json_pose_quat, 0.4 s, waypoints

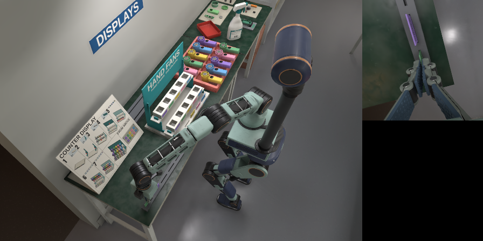R 307 603 60, 1 0 -100, -100 6 -1, 2. Base. Camera -27 914 1266, 27 -52 -81, -89 -46 0
{"arm": {"position": [0.307, 0.603, 0.060], "rotation": [0.003, -0.687, 0.727, -0.003], "gripper": 0.002}, "base": [0.000, 0.000, 0.000]}

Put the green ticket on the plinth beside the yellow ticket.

{"arm": {"position": [0.314, 0.601, 0.097], "rotation": [0.003, -0.687, 0.727, -0.002], "gripper": 0.000}}
